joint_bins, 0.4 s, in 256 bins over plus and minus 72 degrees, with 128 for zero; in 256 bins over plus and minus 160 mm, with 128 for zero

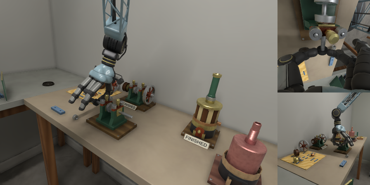R joints 43 47 44 112 -27 51 -153, 593 -48 939, -24 19 -95, -95 16 28, 23, tips 0 -29 158, 30 94 176, 0 18 161, -30 100 175. Torso joints 566. Base. Camera 68 -464 1253, 87 35 -36, 40 -91 9

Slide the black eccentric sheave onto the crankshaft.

129 128 128 128 128 128 127 15 128 128 128 128 128 128 128 128 128 128 128 128 128 128 128 128
